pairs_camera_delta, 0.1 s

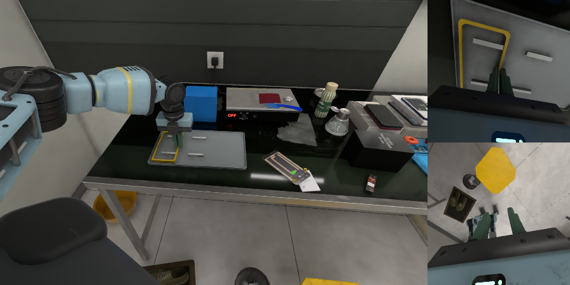R 382 227 213, -1 75 66, 83 37 -41, 38. L -126 5 725, 1 75 66, 100 4 -6, 4. Base. Camera 504, 0 -75 -66

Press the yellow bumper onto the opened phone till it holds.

L: position x=+0 y=-8 z=-7 rotation rx=+0.1 ry=+0.1 rz=-0.1 grip=+1 | base forward=+0 left=+0 turn_left=+0.0
